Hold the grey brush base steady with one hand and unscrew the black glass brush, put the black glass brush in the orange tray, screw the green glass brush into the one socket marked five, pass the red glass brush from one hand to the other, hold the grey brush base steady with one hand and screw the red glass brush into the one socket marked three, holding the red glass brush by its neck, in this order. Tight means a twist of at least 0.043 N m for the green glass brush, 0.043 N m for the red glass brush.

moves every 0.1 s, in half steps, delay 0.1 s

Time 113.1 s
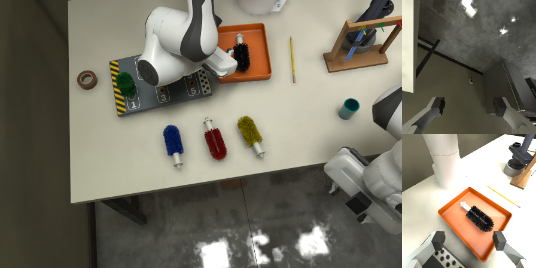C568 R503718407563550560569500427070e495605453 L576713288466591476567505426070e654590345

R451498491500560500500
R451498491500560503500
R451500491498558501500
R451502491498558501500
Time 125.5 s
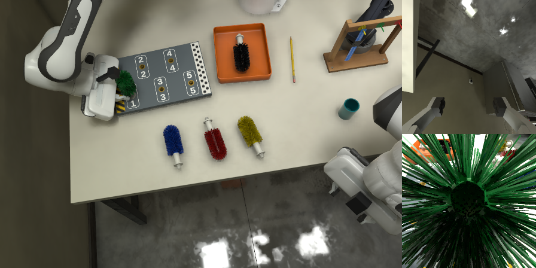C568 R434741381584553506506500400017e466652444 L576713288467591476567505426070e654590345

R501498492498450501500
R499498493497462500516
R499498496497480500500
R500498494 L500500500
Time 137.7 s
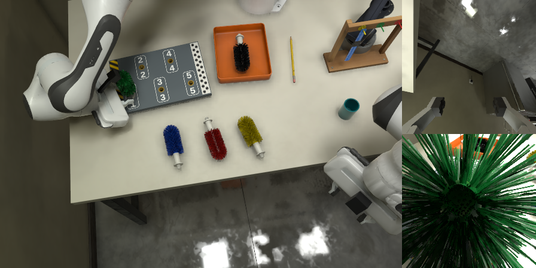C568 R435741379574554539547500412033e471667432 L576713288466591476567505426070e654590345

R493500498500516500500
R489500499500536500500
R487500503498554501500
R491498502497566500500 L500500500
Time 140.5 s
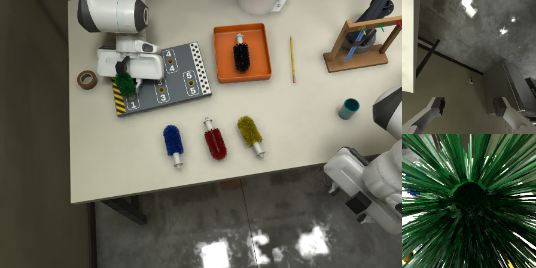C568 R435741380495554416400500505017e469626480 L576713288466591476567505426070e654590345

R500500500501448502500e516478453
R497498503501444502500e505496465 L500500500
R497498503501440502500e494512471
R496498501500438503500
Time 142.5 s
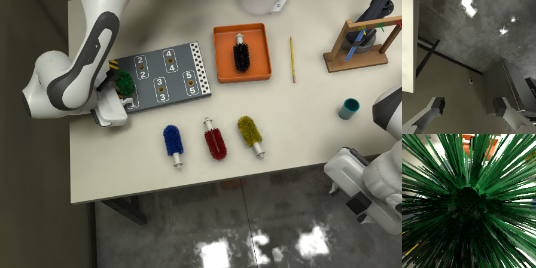C568 R434740380575554539546500411033e471666433 L576713288466591476567505426070e654590345

L498500501
R502500499
hold
hold
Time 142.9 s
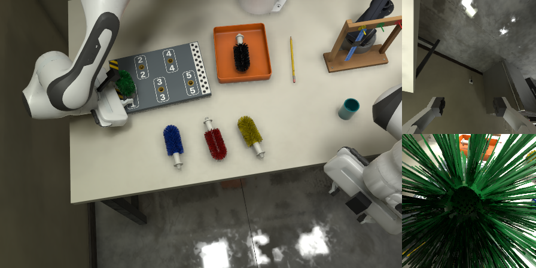C568 R434740379575554538546500411033e471666432 L576713288466591476567505426070e654590345

hold
R493500498500514500500
R490502498500532500500
R488502502500552500500
R491498502499566498500
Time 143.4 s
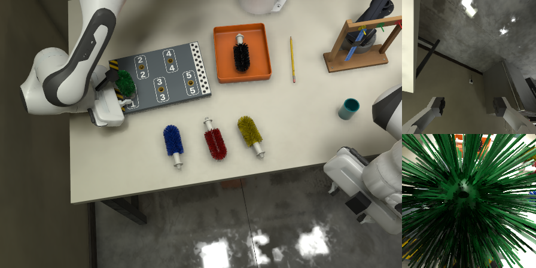C568 R433741379579554530535500406033e469665435 L576713288466591476567505426070e654590345

R492496506499574498500e470410595
R498498507498576501500
R501498507498578501500
R501496507498578501500
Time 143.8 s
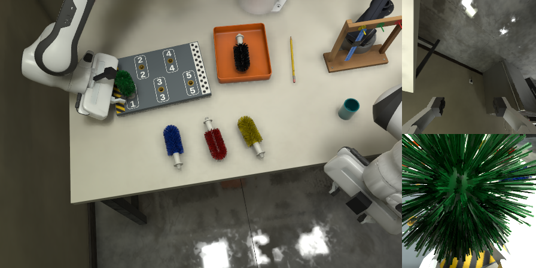C568 R432741380584553487485501401033e464648453 L576713288466591476567505426070e654590345

R502498509498578501500 L500500500
R502498506498576501500
R505500506498576501500
R505500506500576500500
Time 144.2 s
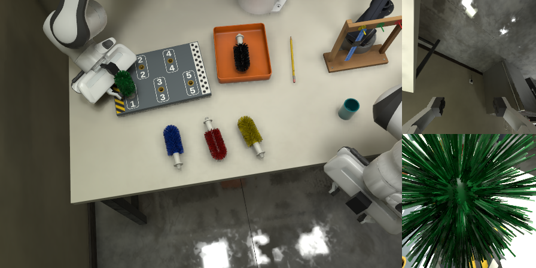C568 R433740381563553443433500426033e467631466 L576713288466591476567505426070e654590345

R507498505500576500500e520462543
R507500505501572502500
R508502504501562502500
R506502498502550499500e490514537
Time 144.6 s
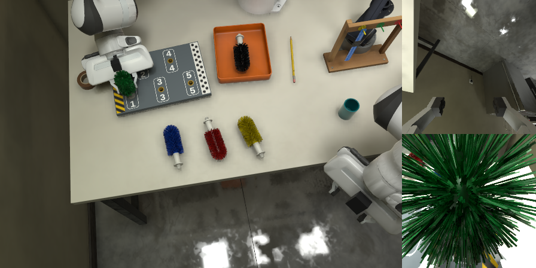C568 R433740382522553418403500474033e472623475 L576713288466591476567505426070e654590345

R505502496502544499500
R504500492499538498500
R504500489499532498482
R500502494502518499500e499500490
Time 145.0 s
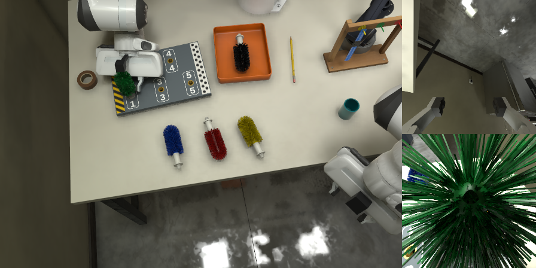C568 R435740381492554416400500509033e470625481 L576713288466591476567505426070e654590345

R500498497500506500500
R499498498
hold
R500498497499498498497
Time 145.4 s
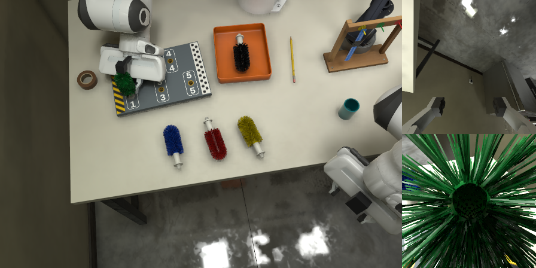C568 R435741381484554417402500518018e470625479 L576713288466591476567505426070e654590345

R499498498499500498497
R499498498500500500500
hold
R500498497500498500500
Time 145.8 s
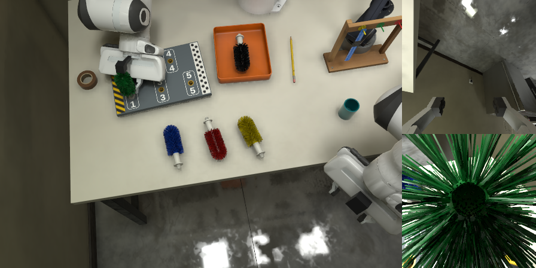C568 R435741381485554417402500518017e470625480 L576713288466591476567505426070e654590345

R500498497500484500500
R500498497500468500500
R497498500500460500500e503496503
R498500501498456501500e516472466
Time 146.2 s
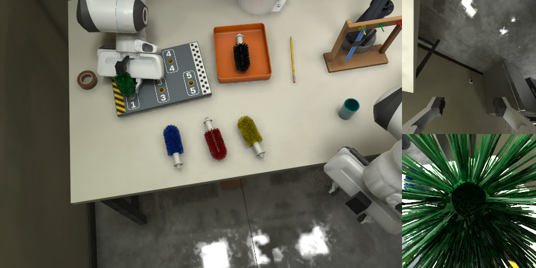C568 R435741380495554416400500506017e469627482 L576713288466591476567505426070e654590345

R498500501500452503500e519470451
R497498503501446502500
R497498503501440502500
R497498503501438502500
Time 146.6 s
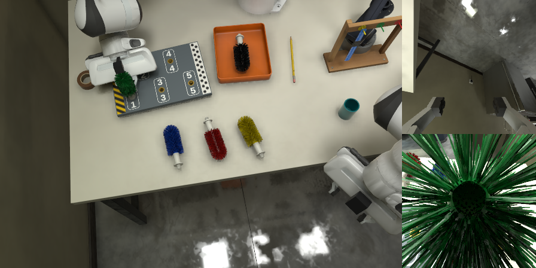C568 R435741380528553420405500468017e471623474 L576713288466591476567505426070e654590345

R497498500498438501500
R496498498498438501500
R497498497498438501500
R497498497498440501500
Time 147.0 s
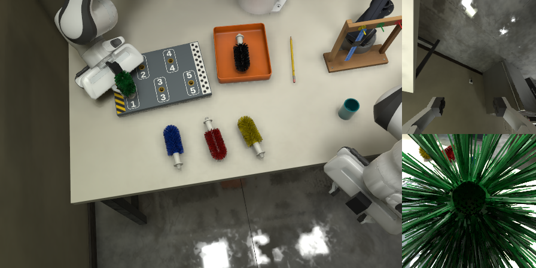C568 R435741381562553442432500427017e468630467 L576713288466591476567505426070e654590345

R497498497500440500500
R496498495500438500500
R498498494498436501500
R499498493498438501500
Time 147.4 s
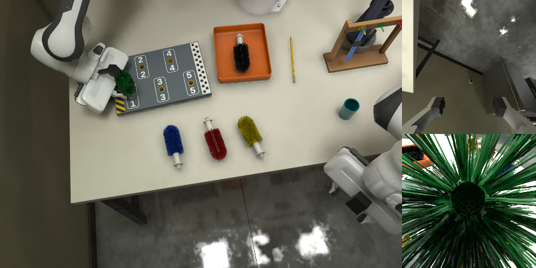C568 R434740381581554478473501404017e464642457 L576713288467591476567505426070e654590345

R499498493498438501500
R500498494500438500500
R502498493500440500500
R502498493499450498500
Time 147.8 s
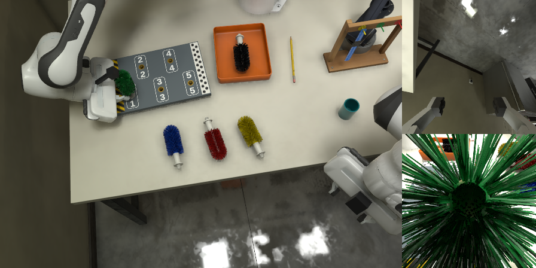C568 R434740380582554518521500402017e466658442 L576713288467591476567505426070e654590345

R502498493499466498516
R502498496500482500500
L500500500
hold
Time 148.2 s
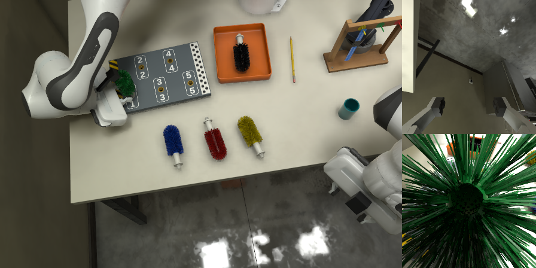C568 R434740380575554539546500411032e471668432 L576713288466591476567505426070e654590345

hold
hold
R495500497498516501500 L500500500
R490502498498536501500
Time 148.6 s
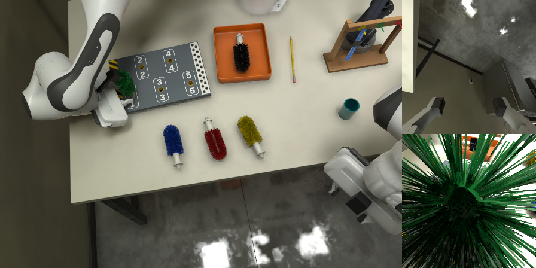C568 R434740379575554539547500412033e471668432 L576713288466591476567505426070e654590345

R487500503499554498500
R491500502499566498500e465428586 L500500500
R492498506498574501500
R497496505498576501500
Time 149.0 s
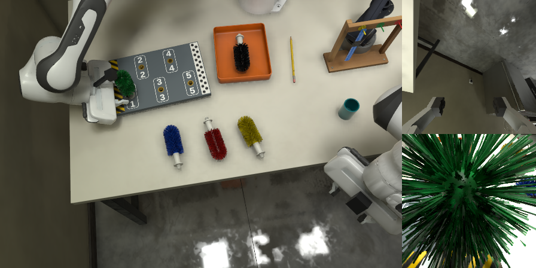C568 R432741379584553511512501401033e465658444 L576713288466591476567505426070e654590345

R501498504497578500500
R501498507497578500500
R502498509498578501500
R504498507498578501500
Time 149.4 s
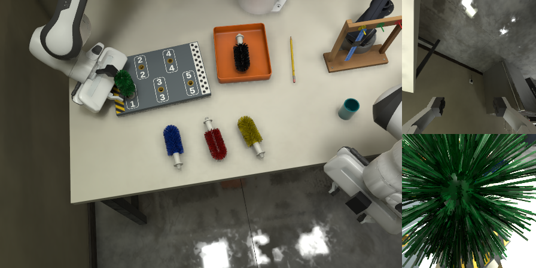C568 R432740380577553464457500410033e464639462 L576713288466591476567505426070e654590345

R504500507498576501500e525440555
R504500507500576503500e523452549
R507500505500576500500
R507500505500572500500
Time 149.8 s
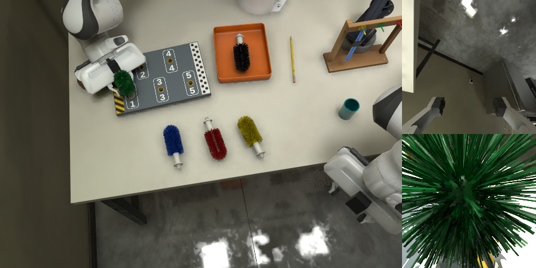C568 R433740381544553427415499448033e469626473 L576713288466591476567505426070e654590345

R505502503502560499500
R504502499502548499500e488520539
R505502496500542500500e481532539
R503502495500538500500e485526520
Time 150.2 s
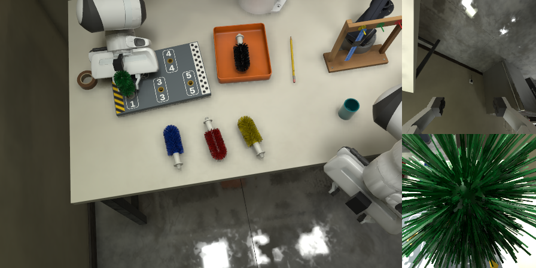C568 R434740382506553416400500493033e470625482 L576713288466591476567505426070e654590345

R504500489500532497500e496506493
R502500490500522497500e501496483
hold
hold
